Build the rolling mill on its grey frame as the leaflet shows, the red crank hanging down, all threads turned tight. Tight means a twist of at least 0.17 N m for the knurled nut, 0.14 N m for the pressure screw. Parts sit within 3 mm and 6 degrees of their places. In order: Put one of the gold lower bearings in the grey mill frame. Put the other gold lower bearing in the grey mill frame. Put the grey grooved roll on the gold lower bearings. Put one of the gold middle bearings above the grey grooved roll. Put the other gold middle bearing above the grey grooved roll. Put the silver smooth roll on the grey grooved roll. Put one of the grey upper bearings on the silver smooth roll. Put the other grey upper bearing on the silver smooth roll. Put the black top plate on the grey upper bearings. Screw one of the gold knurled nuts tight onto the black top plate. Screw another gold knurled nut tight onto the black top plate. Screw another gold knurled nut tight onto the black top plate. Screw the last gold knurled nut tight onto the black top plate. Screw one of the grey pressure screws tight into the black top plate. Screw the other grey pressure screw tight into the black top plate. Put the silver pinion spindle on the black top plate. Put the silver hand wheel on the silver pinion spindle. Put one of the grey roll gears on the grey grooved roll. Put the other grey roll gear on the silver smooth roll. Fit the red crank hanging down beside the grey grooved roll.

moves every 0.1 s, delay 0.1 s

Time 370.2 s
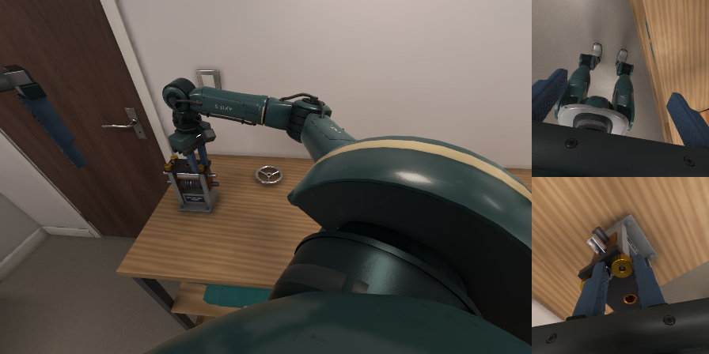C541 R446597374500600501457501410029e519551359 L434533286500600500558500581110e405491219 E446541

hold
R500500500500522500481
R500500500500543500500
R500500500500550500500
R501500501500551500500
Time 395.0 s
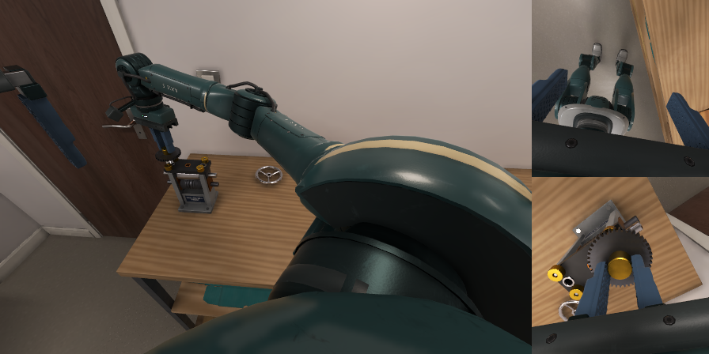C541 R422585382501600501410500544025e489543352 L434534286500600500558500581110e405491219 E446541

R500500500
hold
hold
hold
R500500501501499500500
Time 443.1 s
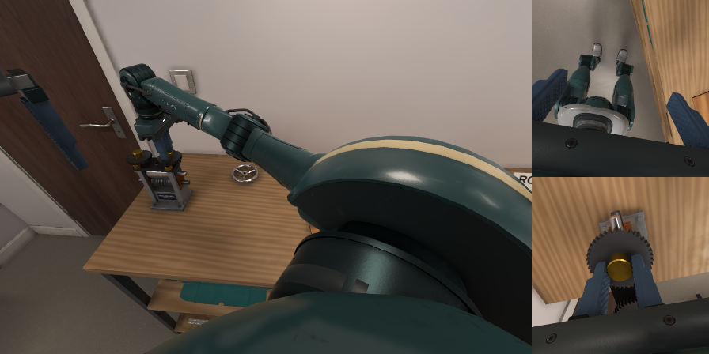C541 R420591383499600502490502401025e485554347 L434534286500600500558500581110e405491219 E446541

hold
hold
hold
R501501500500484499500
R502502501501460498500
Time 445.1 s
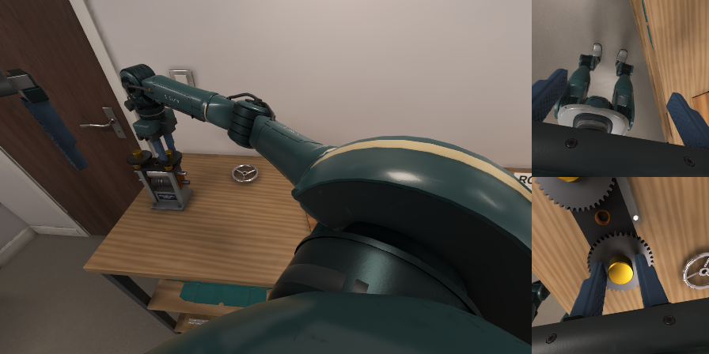C541 R420591383499600502503498600032e489548351 L434534286500600500558500581110e405491219 E446541

R500501500500442499500
R499500500501442499500
R500500500501443499500
R500499500500442499500
R501499500500442499500
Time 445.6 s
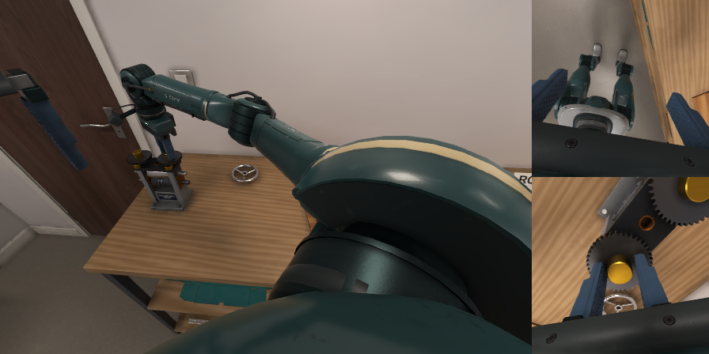C541 R420591383499600502413499549032e488546351 L434534286500600500558500581110e405491219 E446541

R500500500501442499500
R500500500501442499500
R500499500500442499500
R500499500500443499500
R500500500500457499500
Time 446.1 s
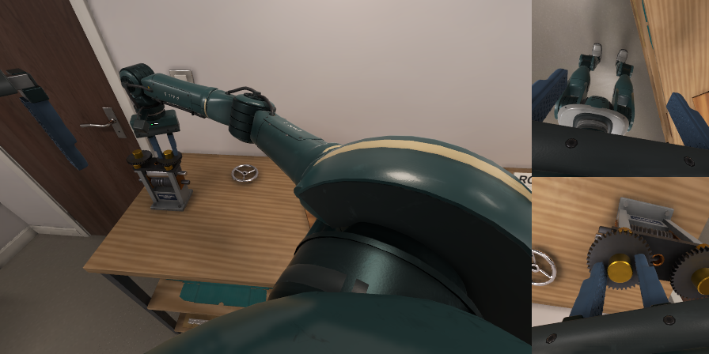C541 R421590383500600501416501446032e488545351 L434534286500600500558500581110e405491219 E446541

R500500500500480500500
hold
hold
R501501500500504500481
R500501500500523500500
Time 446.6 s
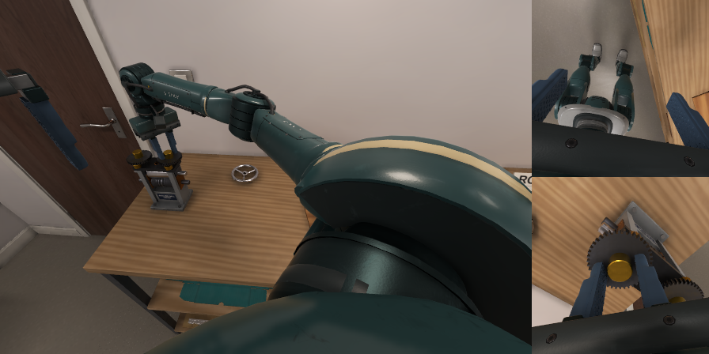C541 R420590383500600501434501425032e489544351 L434534286500600500558500581110e405491219 E446541

R500500500500543500500
R500500500500552500500
R500500500500554500500
R500500500500553501500
R500500500500553501500e498507499
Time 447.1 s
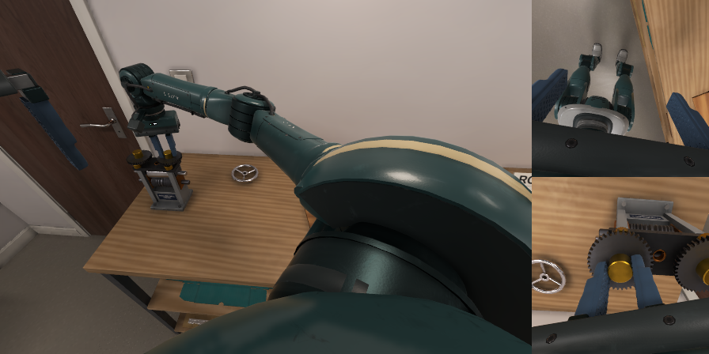C541 R421591383501600502400501498025e488545351 L434534286500600500558500581110e405491219 E446541

R500500500500554501500
R500500500500554501500
R500500500500553501500
R500500500500553501500
R500500500500554501500
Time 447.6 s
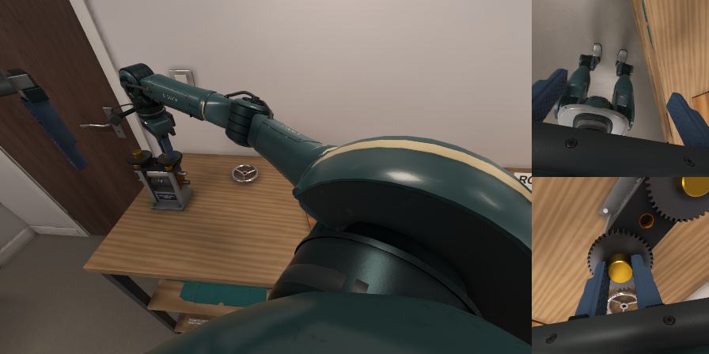C541 R421591383501600501444500583025e487547350 L434534286500600500558500581110e405491219 E446541

R500500500501554501500
R500500500501554501500
R500500500501553501500
R500500500501554501500
R500500500500554501500
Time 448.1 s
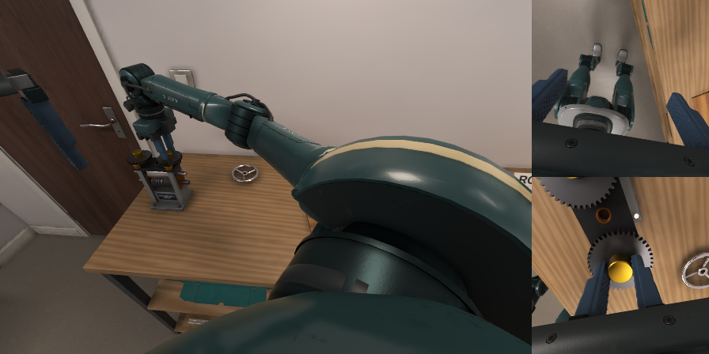C541 R421591383501600501541499591025e487548350 L434534286500600500558500581110e405491219 E446541

R500500500500554501500
R500500500500554501500
R500500500500553501500
R500500499500553501500
R500500500500554501500e499507498
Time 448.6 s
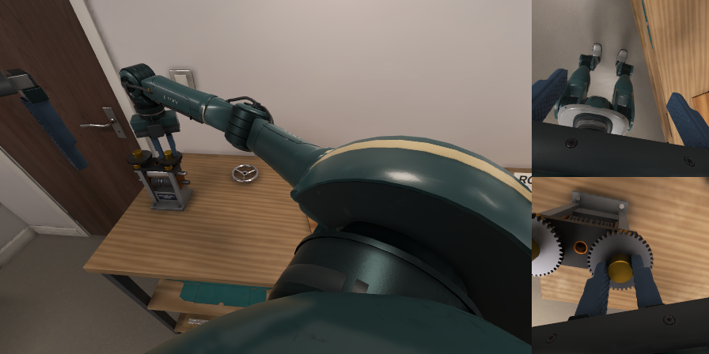C541 R421591383500600501599499514025e487550350 L434534286500600500558500581110e405491219 E446541

R500500500500554501500
R500500500500554501500
R500500500500553501500
R500500500500553501500
R500500500501554502500
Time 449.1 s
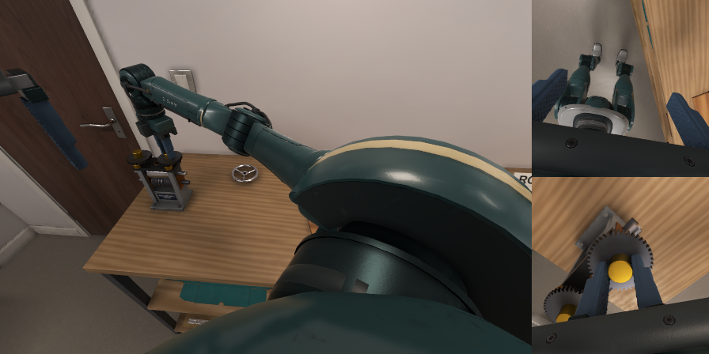C541 R421591383501600501565500424025e485552348 L434534286500600500558500581110e405491219 E446541

R500500500501554501500
R500500500500550501500
R500500500500531501500
R500500500500511501500
R500500500500502500500
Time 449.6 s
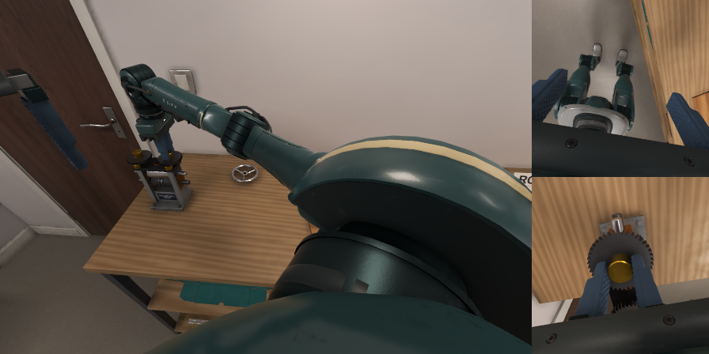C541 R421591383500600501492501400025e485553348 L434534286500600500558500581110e405491219 E446541

hold
hold
R500500500501500500510
R500500500501500500507
hold
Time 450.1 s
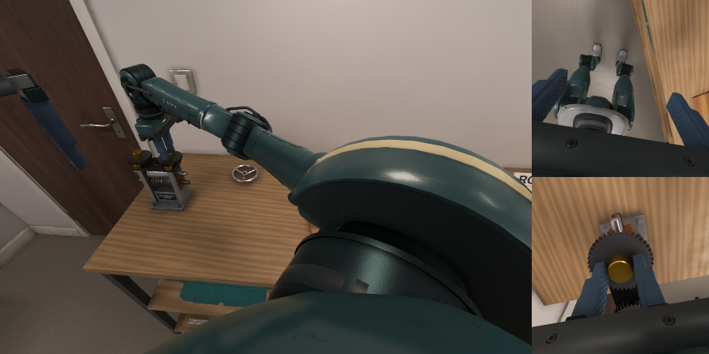C541 R421591383500600502491502400035e485554348 L434534286500600500558500581110e405491219 E446541

hold
R500500500500496500500
R500500500500476500500
R500500500500454499500
R500500500501444499500
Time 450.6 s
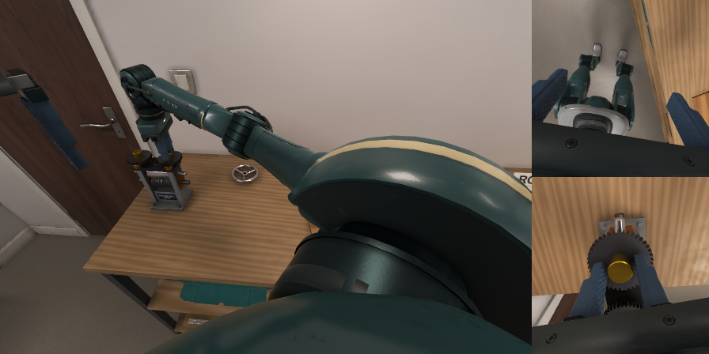C541 R421591383500600502526502404032e486553348 L434534286500600500558500581110e405491219 E446541

R500500500501443500500
R500499500500442500500
R499499500500442499500e500497500
R500500500500442499500
R500501500500442499500
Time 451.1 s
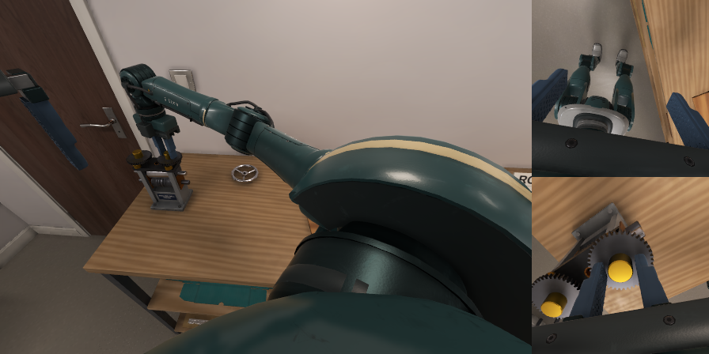C541 R421591383500600502598501478032e487551349 L434534286500600500558500581110e405491219 E446541

R500500500500442500500
R500499500500443500500
R500499500500443500500
R500500500500442499500
R500500500500442499500
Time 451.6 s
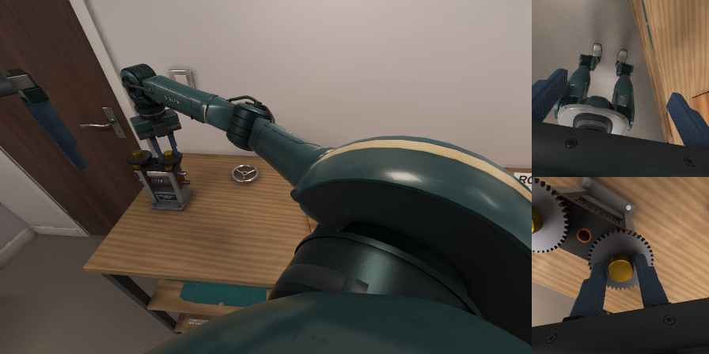C541 R421591383500600501565500576032e488549350 L434534286500600500558500581110e404491219 E446541

R500500500500442500500
R500500500500442500500
R500500500500442500500
R500500500500442500500
R500500500500442500500
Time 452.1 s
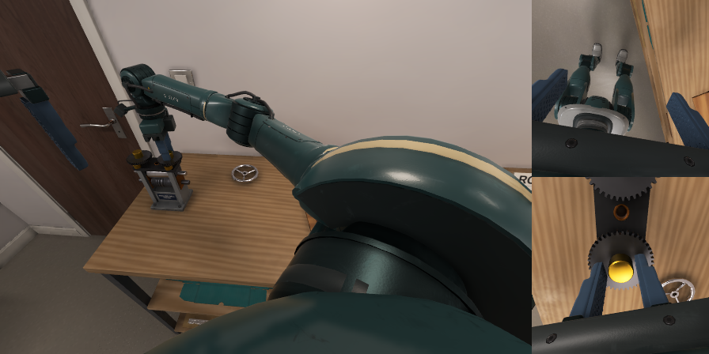C541 R421591383500600500462500593032e488547351 L434534286500600500558500581110e405491219 E446541

R500500500501442500500
R500500500501442499500
R500500500500443499500e498499499
R500500500500443499500
R500500500500442499500
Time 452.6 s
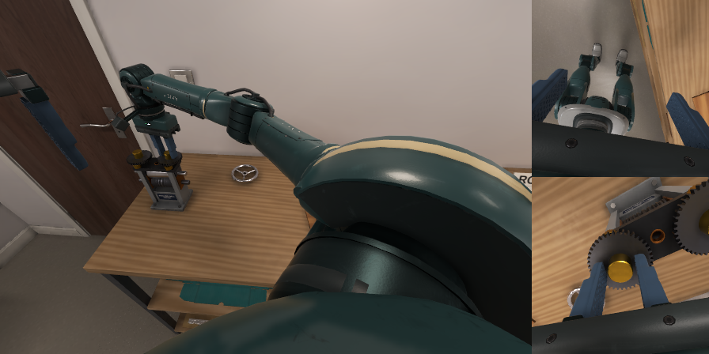C541 R421591383501600501401501510032e488546351 L434534286500600500558500581110e405491219 E446541

R500500500500442499500
R500500500500442500500
R500500500500446500500
R500499501500466500500
hold
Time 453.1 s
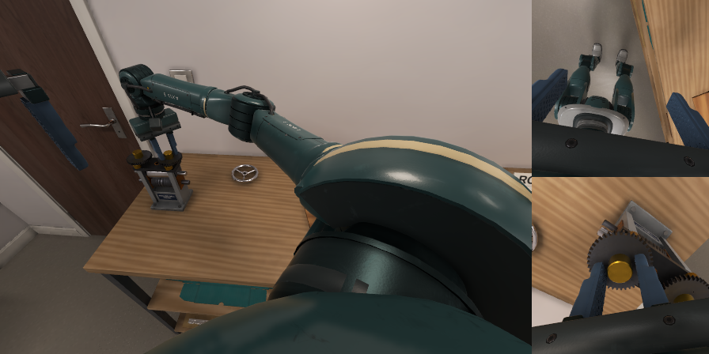C541 R421591383501600502433502425032e488544351 L434534286500600500558500581110e404491219 E446541

hold
R500501499500500500500
hold
hold
R500500501500523500481
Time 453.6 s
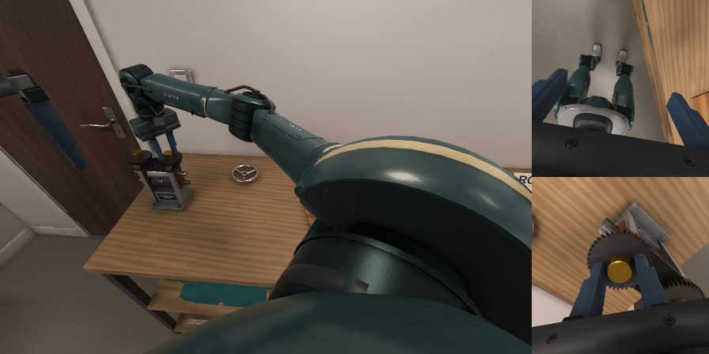C541 R421591383501600502435502424032e488544351 L434534286500600500558500581110e404491219 E446541

R500500501500545500500
R500500500500553500500
R500500499500553501500
R500500499501553501500e499506500
R500500499500554501500
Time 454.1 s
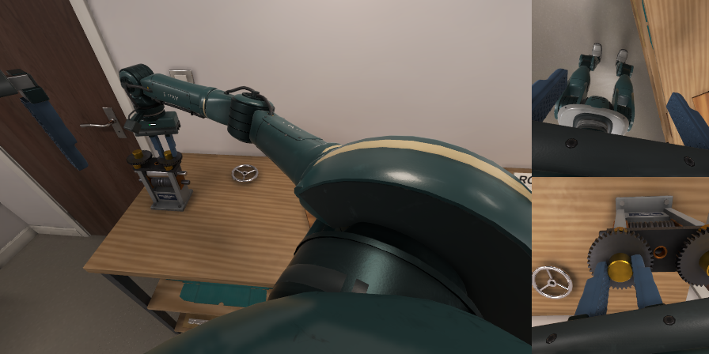C541 R421591383501600502400501507025e488546351 L434534286500600500558500581110e405491219 E446541

R500500499500554501500
R500500499500553501500
R500500499500553501500
R500500499501554501500
R500500499501554501500
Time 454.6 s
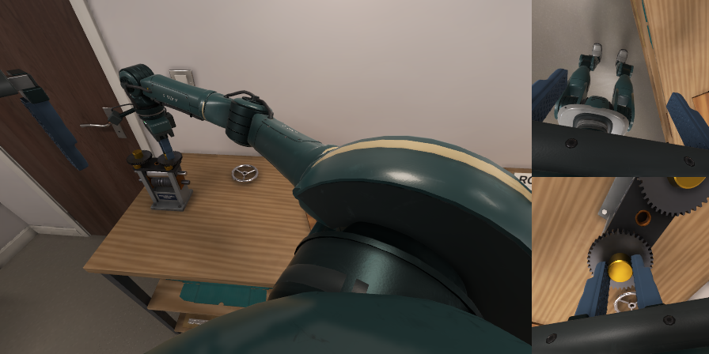C541 R421591383502600501454500589025e487547350 L434534286500600500558500581110e405491219 E446541

R500500500501553501500
R500500500501553501500
R500500500501554501500
R500500500501554501500
R500500500501553501500
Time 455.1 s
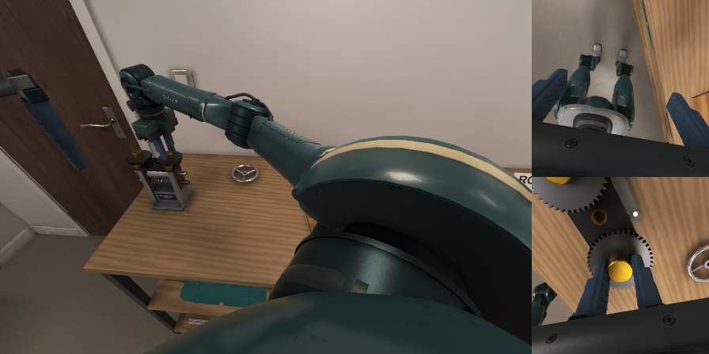C541 R421591383501600501550499587025e487548350 L434534286500600500558500581110e405491219 E446541

R500500500501554501500e499507499
R500500500501554501500
R500500500501554501500
R500500500500553500500
R500500500500553501500
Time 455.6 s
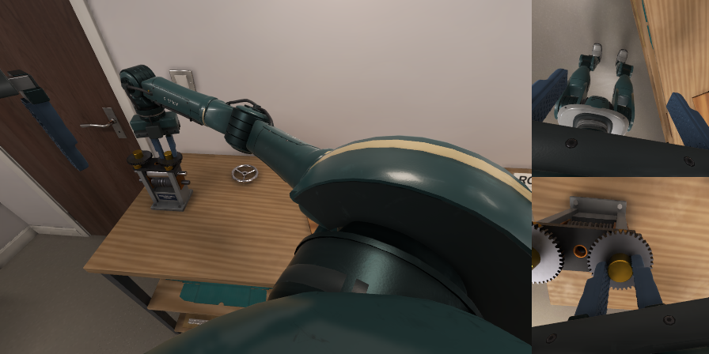C541 R421591383501600502600499504025e486551349 L434534286500600500558500581110e405491219 E446541

R500500500500554501500
R500500500500554501500
R500500500500553501500
R500500500501554501500
R500500500501554501500
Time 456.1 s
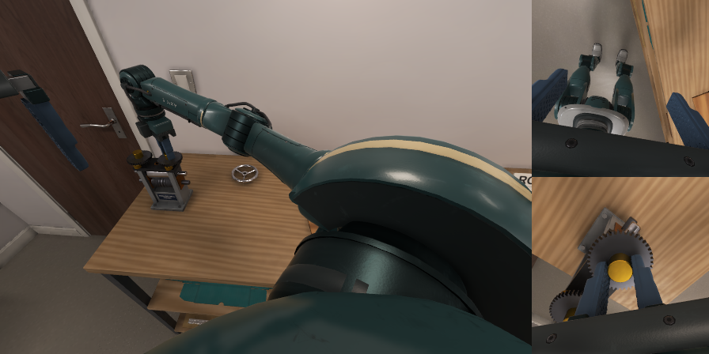C541 R421591383501600502557501418025e486552348 L434534286500600500558500581110e405491219 E446541

R500500500501553501500
R500500500501549501500e499508497
R500500500501531501500
hold
R501500500501502500500
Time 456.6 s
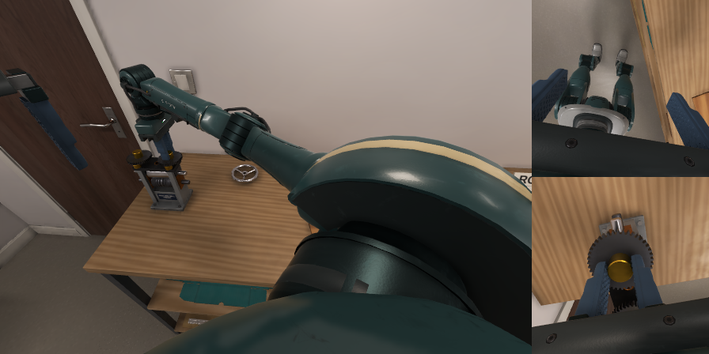C541 R421591383501600501492501400025e484554347 L434534286500600500558500581110e405491219 E446541

hold
hold
R500500500501500500510
R500500500501500500507
hold
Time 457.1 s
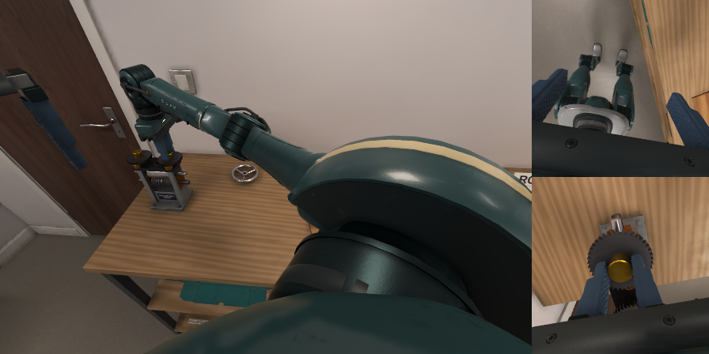C541 R420591383501600502492502400032e484554347 L434534286500600500558500581110e405491219 E446541

hold
R500501500500496500500
R500500500500477500500
R500500500500457500500
R500499500500447500500
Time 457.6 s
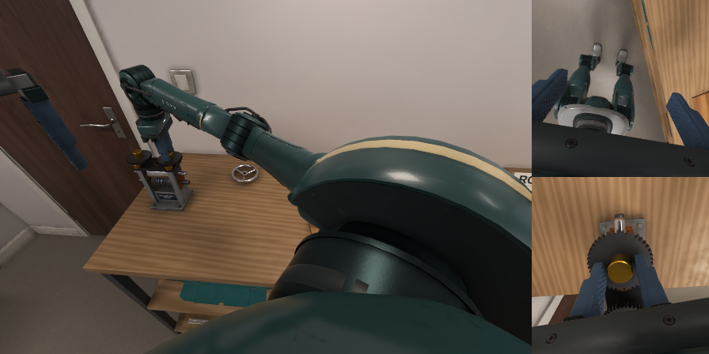C541 R421591383500600502525502403032e485553348 L434534286500600500558500581110e405491219 E446541

R500500500500446500500
R500500500500446500500
R500500500500445499500
R500499500500445499500
R500500500500446499500
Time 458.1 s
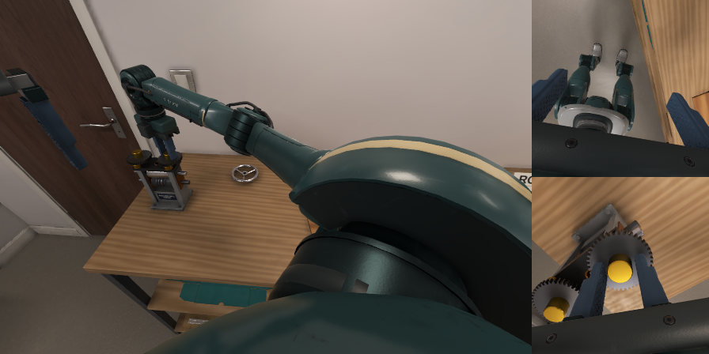C541 R421591383500600502596500471032e487551349 L434534286500600500558500581110e405491219 E446541

R500500500500446500500
R500500500499446500500
R500500500499445499500
R500500500500445499500
R500499500500446500500
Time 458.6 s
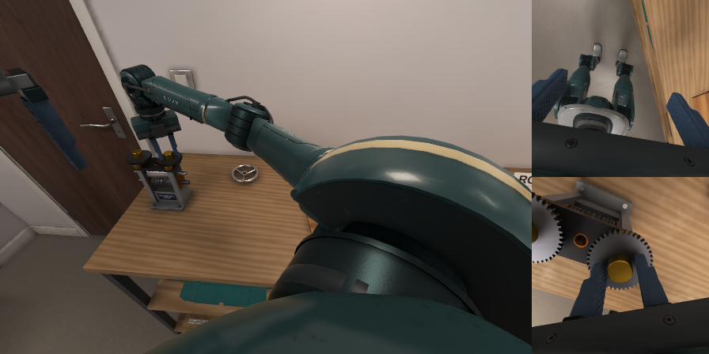C541 R421591383501600501574499567032e487549350 L434534286500600500558500581110e405491219 E446541

R500499500500446500500
R500500500500445499500
R500500500500445499500
R500500500499446499500
R500500501500446500500
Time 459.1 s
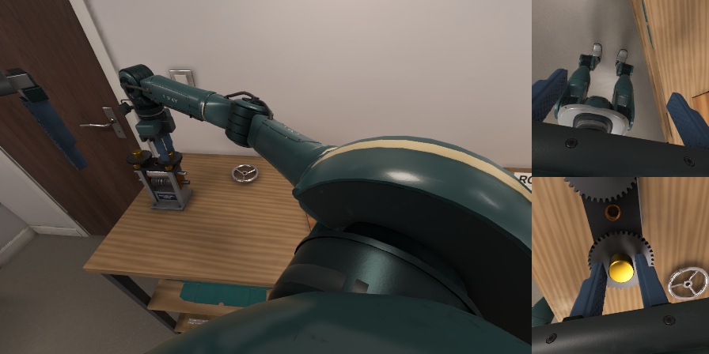C541 R421591383502600501481499598032e487547350 L434534286500600500558500581110e405491219 E446541

R500500500500446500500
R500500500500446499500
R500500500500445499500e499500500
R500500500499445499500
R500500500499446499500
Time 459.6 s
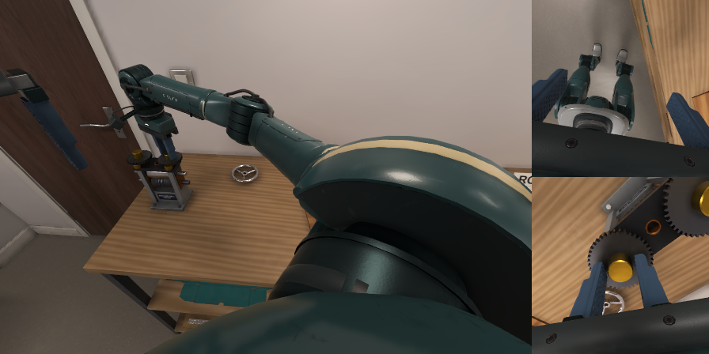C541 R421591383502600502406501535032e487546350 L434534286500600500558500581110e405491219 E446541

R499500500500445500500
R500500500500445500500
R500500500500449499500
R500500500500468499500
R500500500
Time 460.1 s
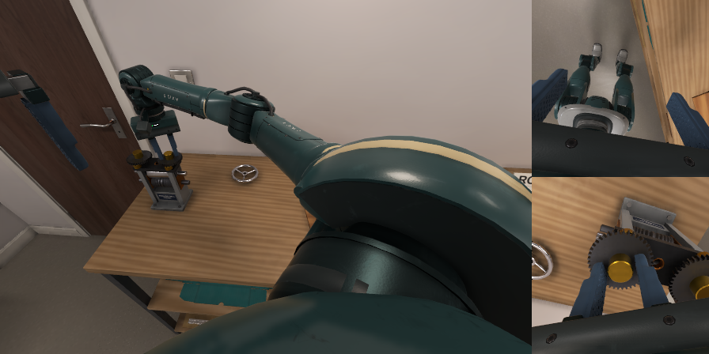C541 R421592383501600503414503450032e488545351 L434534286500600500558500581110e404491219 E446541

hold
hold
R500500500500520501481
R500500500500540501500
R500500500500548501500
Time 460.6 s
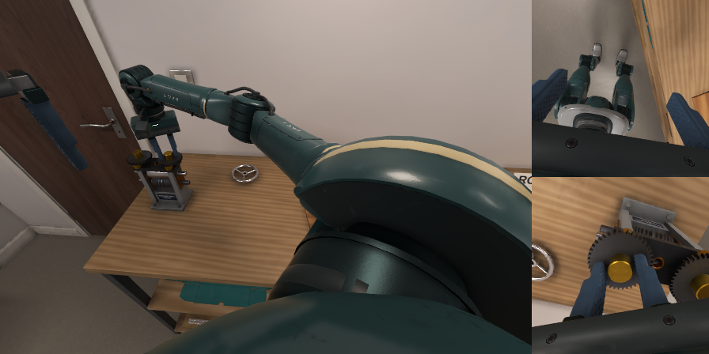C541 R421591383501600502403502475026e488545351 L434534286500600500558500581110e404491219 E446541

R500500500500549501500
R500500500500549501500
R500500500500548501500
R500500500501548501500e499506499
R500500500501548501500
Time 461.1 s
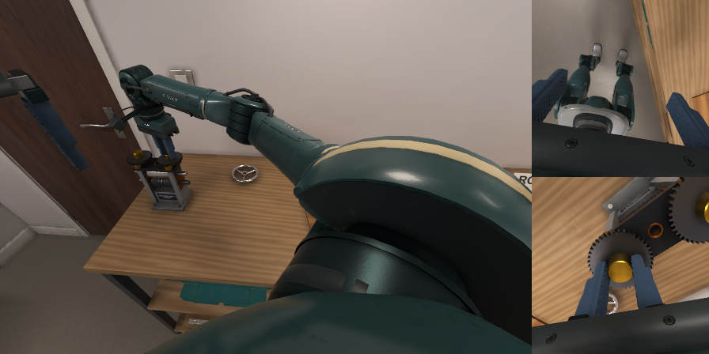C541 R421591383502600502421500562025e487547350 L434534286500600500558500581110e405491219 E446541

R500500500501548501500
R500500500501548502500
R500500500501549502500
R500500500501549501500
R500500500501548501500
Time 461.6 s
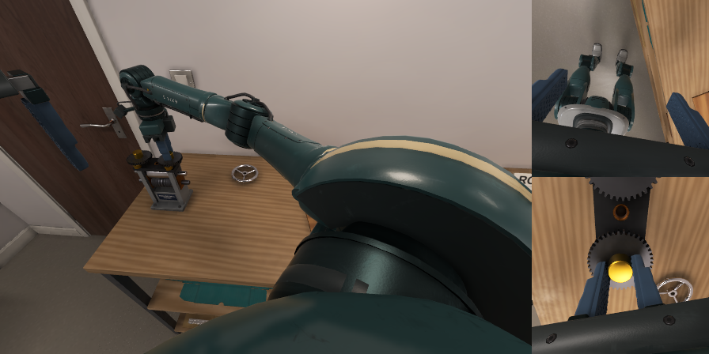C541 R421592383501600501501499600025e487548350 L434534286500600500558500581110e405491219 E446541

R500500500501548501500
R500500500501548501500
R500500500501547501500
R500500500501539500500
R500500500501530500500
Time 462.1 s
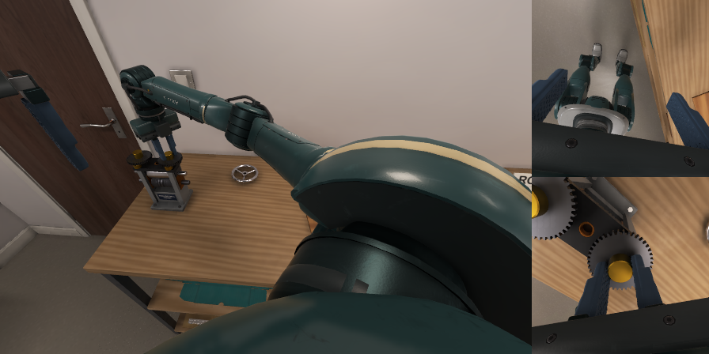C541 R421592383501600501576499565025e487549350 L434534286500600500558500581110e404491219 E446541

R500499500501525500500
R500499500501524500500
R500499500501524500500
R500499500501524500500
R500499500501518500500
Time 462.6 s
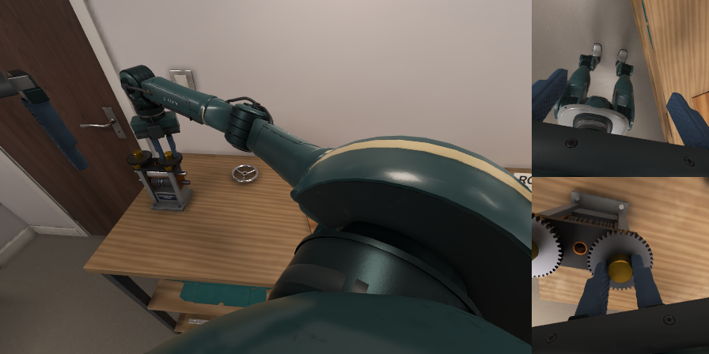C541 R421592383501600502597499526025e487550350 L434534286500600500558500581110e404491219 E446541

R500500500500499500500
hold
hold
hold
hold
R500500500500509500500
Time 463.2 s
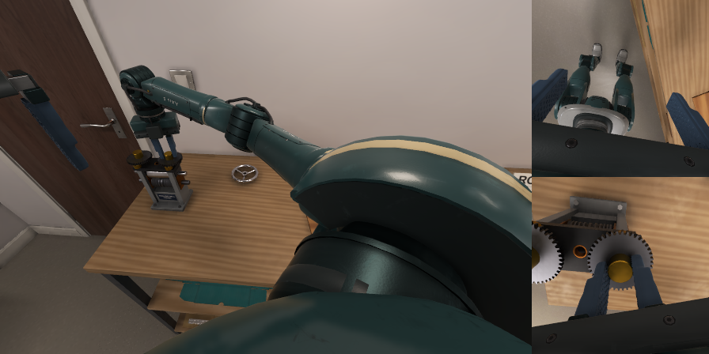C541 R421592383501600502597499526025e487550350 L434534286500600500558500581110e404491219 E446541

R500500500500520500500
R500500500500525500500
R500500500500525500500
R500500500500526500500
R500500500500525500500
